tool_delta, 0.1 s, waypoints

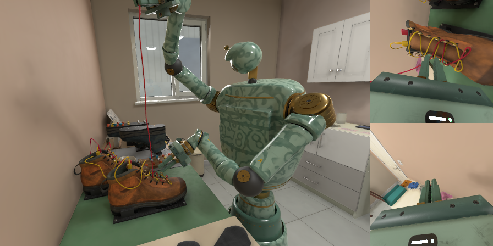R -116 -227 526, -50 33 -80, -84 3 54, 4. L -110 348 666, -81 50 -31, 48 86 14, 12. Base. Camera 1280, -1 22 97, 100 3 0

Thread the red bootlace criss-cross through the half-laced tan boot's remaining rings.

R464510518493493516496 L502494491502504495500 B500500500
